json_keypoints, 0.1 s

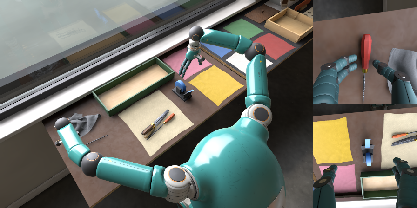R 543 -274 250, 0 0 -100, 0 100 0, 126, tips 0 -75 146, 12 74 147, -12 74 147. L 633 467 22, 0 0 -100, 99 -15 0, 36, tips 0 27 146, 12 -26 147, -12 -26 147. Base. Camera -69 425 1119, 49 -35 -80, -61 -79 -2
{"right": {"points": [543.0, -273.9, 370.4, 543.2, -347.0, 250.4, 543.2, -200.9, 250.3], "thumb": [0.0, -74.9, 145.6], "index": [11.5, 73.6, 146.7], "middle": [-11.5, 73.6, 146.7]}, "left": {"points": [632.4, 467.3, 142.4, 660.4, 463.0, 22.5, 605.5, 471.5, 22.3], "thumb": [0.0, 26.9, 145.6], "index": [11.5, -25.8, 146.7], "middle": [-11.5, -25.7, 146.8]}, "base": [0.0, 0.0, 0.000]}

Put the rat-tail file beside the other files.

{"left": {"points": [632.3, 467.4, 138.4, 660.3, 463.0, 18.6, 605.6, 471.5, 18.3], "thumb": [0.0, 27.4, 145.6], "index": [11.5, -26.3, 146.8], "middle": [-11.5, -25.9, 146.8]}}
